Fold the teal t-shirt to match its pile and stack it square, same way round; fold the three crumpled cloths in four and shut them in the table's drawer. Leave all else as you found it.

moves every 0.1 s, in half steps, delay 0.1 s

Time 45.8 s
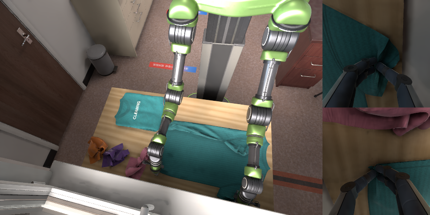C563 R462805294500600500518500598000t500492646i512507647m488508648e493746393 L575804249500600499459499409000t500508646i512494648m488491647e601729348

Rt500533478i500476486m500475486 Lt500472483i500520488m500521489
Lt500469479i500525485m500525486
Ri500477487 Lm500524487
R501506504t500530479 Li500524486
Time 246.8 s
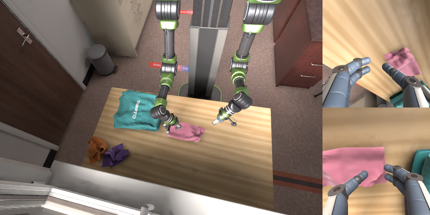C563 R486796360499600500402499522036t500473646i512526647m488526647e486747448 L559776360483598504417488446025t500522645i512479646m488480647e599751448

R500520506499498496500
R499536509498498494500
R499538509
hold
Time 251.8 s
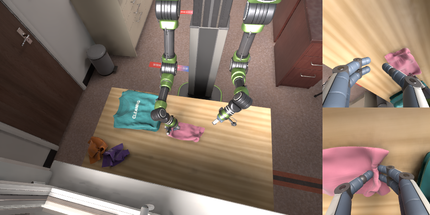C563 R485805360500600500402500521009t500485645i512511646m488511646e486747448 L559776360483598504417488446025t500522645i512479646m488480647e599751448

Rt500504500i500495500m500495500
R499508504t500499500i500494500m500495500
Ri500494500m500494500
R501506504501500502500i500493499m500494499
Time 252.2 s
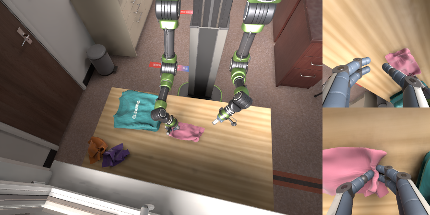C563 R485805361500600500402500521004t500486646i512508647m488507647e486747448 L559776360483598504417487446025t500522645i512479646m488480647e599751448

Rt500501500i500498499m500498499
R503508503t500513495i500490495m500491495
Rt500524488i500482490m500483490
Rt500530483i500477487m500477487
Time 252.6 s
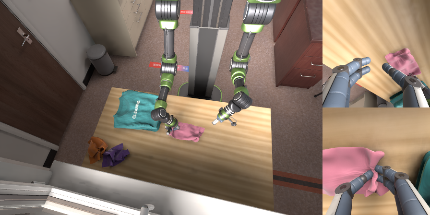C563 R485805361499600500402499521001t500486645i512504646m488504646e486747449 L559776360483598504417488446025t500522645i512479646m488480647e599751447

Rt500528484i500478487
Rt500527484
Rm500479488
R499506504
R499508504
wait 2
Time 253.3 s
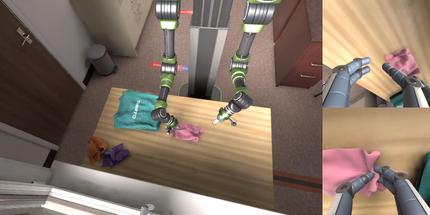C563 R485805360499600500402499521000t500489644i512502646m488502645e486747449 L559776360483598504417487446025t500522645i512479646m488480647e599751448

hold
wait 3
R501496504
R503486503500502500500
R505470503
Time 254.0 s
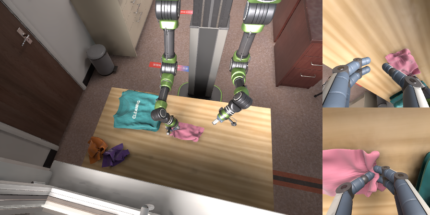C563 R485805361499600500402499521000t500489644i512502646m488502645e486747448 L559776360483598504417488446025t500522645i512479646m488480647e599751448

R509454501t500526485
R519448500501500502500
R529448497501500504500
R536452495502500506500 L501500502
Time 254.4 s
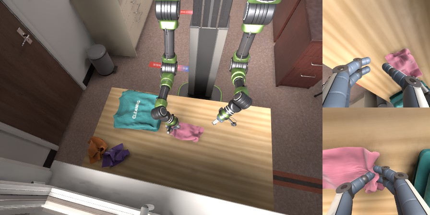C563 R487799361499600500402499522000t500489643i512502646m488502645e487747449 L559776360483598504417488446025t500522645i512479646m488480647e599751448

R537454493502500506500
R534462494
R526470496501500504500
R516480499
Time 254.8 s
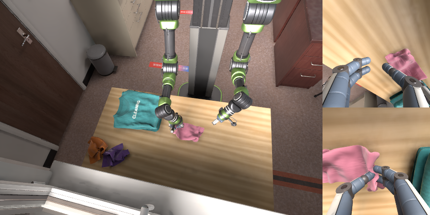C563 R492792359496600501402496522000t500489643i512502646m488502645e488747448 L559776360483598504417488446025t500522645i512479646m488480647e599751448

hold
hold
hold
hold
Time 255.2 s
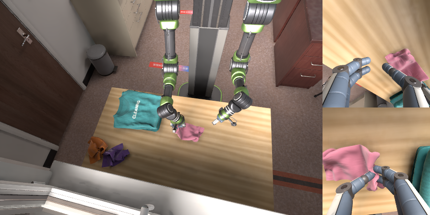C563 R494790359495600502402495522000t500489643i512502646m488502645e489746447 L559776360483598504417488446025t500522645i512479646m488480647e599751448

R502490499
R504480499499500498500
R506464498499500496500
R508454500498500492500
R504446501498500492500
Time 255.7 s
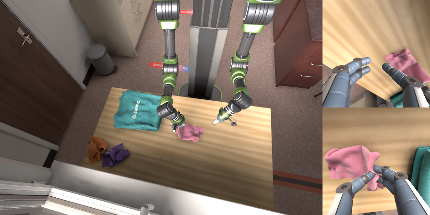C563 R495786359496600501402496522000t500489643i512502646m488502645e489746446 L559776360483598504417488446025t500522645i512479646m488480647e599751448

R499446503498500492500
R487448504
R473454506
R464456507
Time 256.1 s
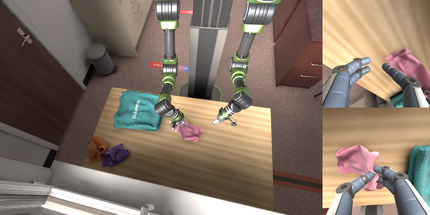C563 R494777359500600500402500522000t500489643i512502646m488502645e488746445 L559776360483598504417488446025t500522645i512479646m488480647e599751448

R461460508
R464466507
R473474506
R483486505
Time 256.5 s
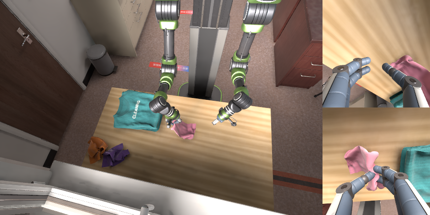C563 R488771359500600500402500522000t500489643i512502646m488502645e486745443 L559776360483598504417488446025t500522646i512479646m488480647e599751448

R493492504
hold
hold
hold
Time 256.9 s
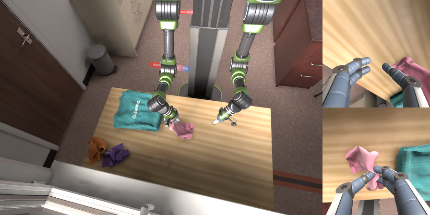C563 R487770360500600500402500522000t500489643i512502646m488502645e485745443 L559776360483598504417488446025t500522645i512479646m488480647e599751448

L501498502
R501492502e500492500 L501490502e500492500
R501478502e500478500 L501478502e500478500
R501460502e500460500 L501460502e500460500
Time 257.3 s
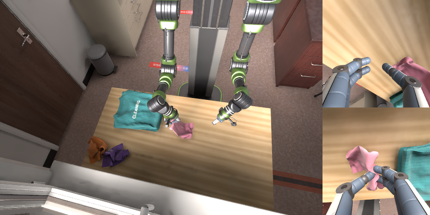C563 R487769360500600500402500522000t500489643i512502646m488502645e485745443 L559776360483598504417488446025t500522645i512479646m488480647e599751448

R501444502e499448498 L501444502e499450498
R501430502e498442494 L501432502e498444494
R501432502e498442494 L501434502e499444496
R501436502e499444496 L501436502e499444496
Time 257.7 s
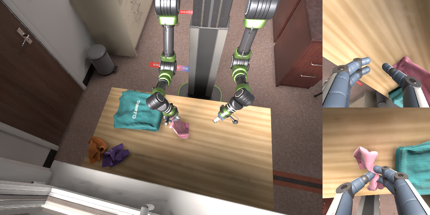C563 R487760360500600500402500522000t500489643i512502646m488502645e485737443 L559766360483598504417487446025t500522645i512479646m488480647e599743447

R501444502e499444498 L501442502e499446498
R501446502e500446500 L501446502e499446498
R501446502e500446500 L499446503e500446500
R501446502e500446500 L499446503e499446498
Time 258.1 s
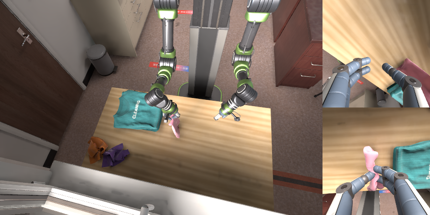C563 R487751360500600500402500522000t500489643i512502646m488502645e485728442 L559757360483598504417488446025t500522645i512479646m488480647e599734447

R499446503e499446498 L499444503e499446498
R499450503e500446500 L501450502e500446500
R499460503e501448504 L501460502e501448502
R501474502 L501476502
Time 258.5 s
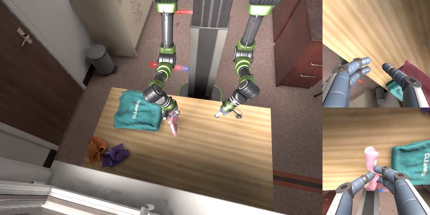C563 R487742360500600500402500522000t500489643i512502646m488502645e485719442 L559748360483598504417488446025t500522645i512479646m488480647e599725447

hold
hold
hold
hold
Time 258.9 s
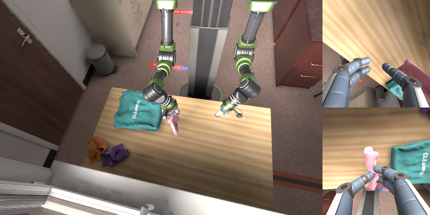C563 R487740360500600500402500522000t500489643i512502646m488502645e485715443 L559746360483598504417488446025t500522645i512479646m488480647e599721448

R501498502
hold
hold
hold
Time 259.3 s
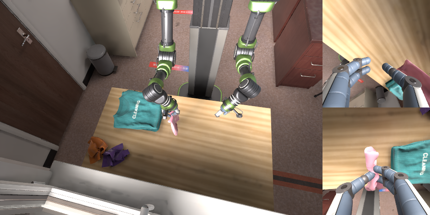C563 R487740360500600500402500522000t500489643i512502646m488502645e485715443 L559746360483598504417488446025t500522645i512479646m488480647e599721448

hold
hold
hold
hold
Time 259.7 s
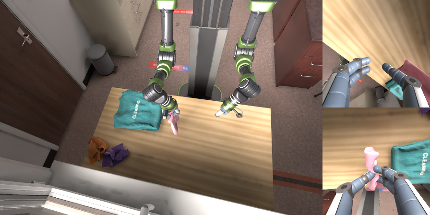C563 R487740360500600500402500522000t500489643i512502646m488502645e485715443 L559746360483598504417488446025t500522645i512479646m488480647e599721448

R497506503 L506504500
R495516504 L515512500
R493532504498498501500 L524524497
R495542504 L530530497
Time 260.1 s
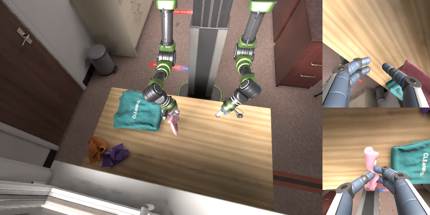C563 R486742360500600500402500522000t500489643i512502646m488502645e485715443 L560747359483598504417488446025t500522645i512479646m488480647e599721448

R509544501 L532532494
R525540499 L530530495
R538536495 L526526496
R544534493 L524522497
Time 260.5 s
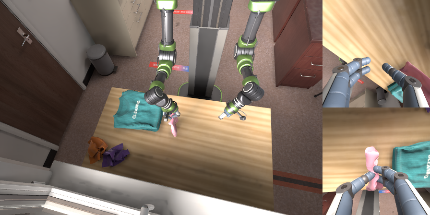C563 R488749360500600500402500521000t500489643i512502645m488502645e486716445 L565753358483598504417487446025t500522645i512479646m488480647e600721449

R546534492 L520520498
R544534493 L518516499
R544534493 L516514499
R542534493 L515512500
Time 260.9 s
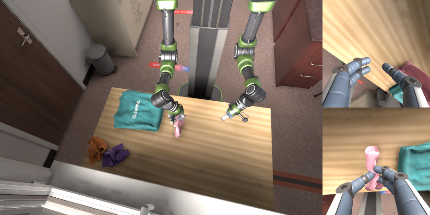C563 R495755358500600500402500521000t500489643i512502646m488502645e488716446 L568756358483598504417487446025t500522645i512479646m488480647e600721449

R542534493 L512512498
R542536493 L512512498
R544536493 L512512498
R542536493 L513510500
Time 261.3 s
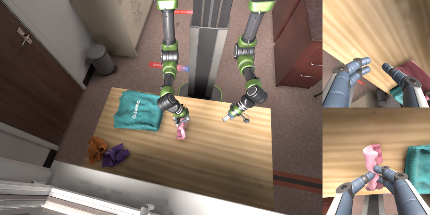C563 R502761356500600500402500521000t500489643i512502646m488502645e490716446 L571759357483598504417488446025t500522645i512479646m488480647e600721450

R542534493 L513510500
R542534493 L513510500
R542534493 L512510498
R542536493 L512510498
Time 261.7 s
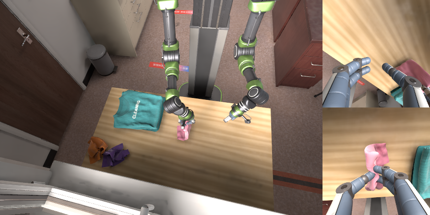C563 R509767355500600500402500521000t500489643i512502646m488502645e492716445 L573761357483598504417488446025t500522645i512479646m488480647e600721450

R542536493 L510510499
R542536493 L511510501
R541534491 L511510501
R541534491 L511510501
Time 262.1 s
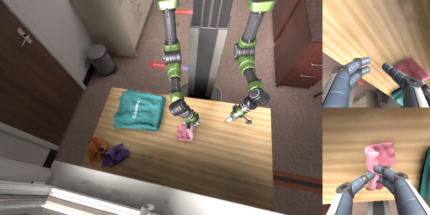C563 R516773353500600500402500521000t500489643i512502646m488502645e494716444 L575762356483598504417487446025t500522645i512479646m488480647e600721449

R542536493 L510510499
R542536493 L510510499
R542536493 L512510498
R539534492 L510510499
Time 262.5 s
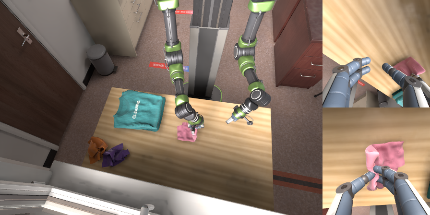C563 R523780352500600500402500521000t500489643i512502646m488502645e496715442 L576764356483598504417487446025t500522645i512479646m488480647e600721449

R534530496 L508508500
R527522498 L506506500
R516512499
hold
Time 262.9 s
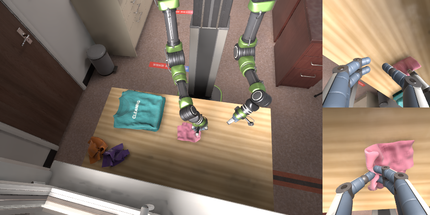C563 R529785351500600500402500521000t500489643i512502646m488502645e498714439 L578766355483598504417487446025t500522645i512479646m488480647e600721449

hold
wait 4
L497500503
hold
hold
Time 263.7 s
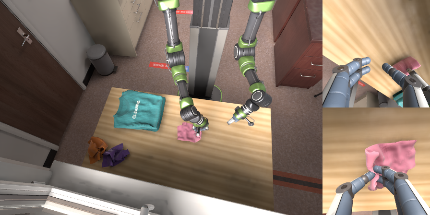C563 R530785351500600499402500521000t500489643i512502646m488502645e498713439 L578766355483598504417487446025t500522645i512479646m488480647e600721449

L499498503
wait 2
R491496505499500498500
R481494506498502494500
R468488510499502490500
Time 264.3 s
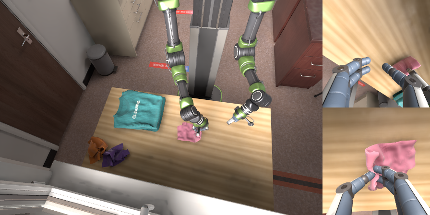C563 R529785351500600499402500521000t500489643i512502646m488502645e498713439 L578766355483598504417488446025t500522645i512479646m488480647e600721449

R458486513498502486500
R450488515497500482500
R448494516496500480500
R448502514495500478500
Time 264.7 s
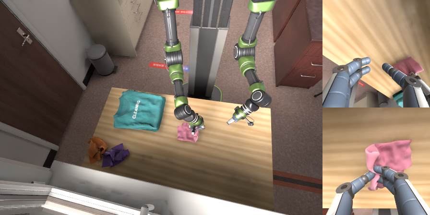C563 R523783352507600498403507522000t500489643i512502645m488502645e495715442 L578766355483598504417487446025t500522645i512479646m488480647e600721449

R448510514495500476500
R448516514494500475500
R448518514494500475500
R452524513494500475500
